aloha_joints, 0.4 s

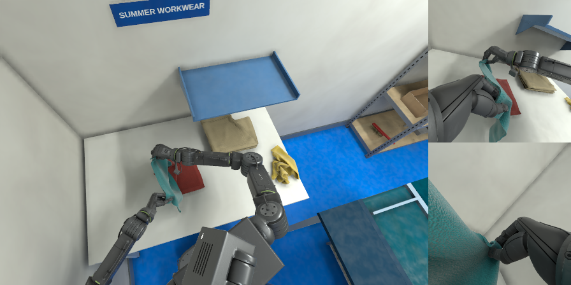R joints 52 33 -69 87 15 -15 46, 638 -27 173, 48 38 -79, 62 49 62, 1, tips 17 26 105, 18 40 105, 6 39 106, -11 38 102, -23 47 92. L joints 36 53 -56 131 54 -43 82, 396 23 221, -24 -79 -56, -97 17 18, 0, tips 14 -34 105, 19 -47 107, 4 -43 107, -10 -38 102, -23 -40 92. Torso joints 791. Base. Camera 119 49 1214, 35 -32 -88, -59 -80 6
[0.624, 0.924, -0.980, 2.294, 0.940, -0.757, 1.436, 0.00, 0.014, -0.034, 0.105, 0.019, -0.047, 0.107, 0.004, -0.043, 0.107, -0.010, -0.038, 0.102, -0.023, -0.040, 0.092, 0.899, 0.572, -1.211, 1.512, 0.256, -0.266, 0.797, 0.01, 0.017, 0.026, 0.105, 0.018, 0.040, 0.105, 0.006, 0.039, 0.106, -0.011, 0.038, 0.102, -0.023, 0.047, 0.092, 0.791, 0.000, 0.000, 0.000]

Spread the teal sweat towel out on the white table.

[0.576, 1.052, -1.012, 2.208, 1.105, -0.574, 1.214, 0.00, 0.015, -0.052, 0.098, 0.017, -0.032, 0.101, 0.004, -0.034, 0.103, -0.010, -0.039, 0.102, -0.023, -0.041, 0.092, 0.847, 0.425, -1.169, 1.371, 0.176, -0.247, 0.774, 0.00, 0.015, 0.052, 0.095, 0.015, 0.026, 0.098, 0.004, 0.031, 0.102, -0.011, 0.038, 0.102, -0.023, 0.046, 0.091, 0.791, 0.000, 0.000, 0.000]
